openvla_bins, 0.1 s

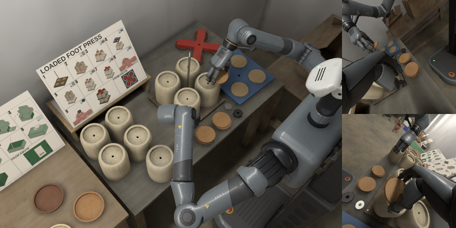R 215 -174 1490, -1 54 84, -73 57 -38, 80, tips 17 -1 124, 28 95 125, 6 96 125, -14 42 57. L 79 56 1386, 0 53 85, -73 58 -37, 21, tips 16 -28 123, 25 -66 125, 6 -66 124, -13 -40 67. Base. Camera 1399, 0 -53 -84

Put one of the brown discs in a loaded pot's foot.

120 113 134 128 128 128 172 128 128 128 128 128 128 128 128 128 128 128 128 128 128 128 128 128 128 56 128 128 128 128 128 128 128 128 128 128 128 128 128 128 128
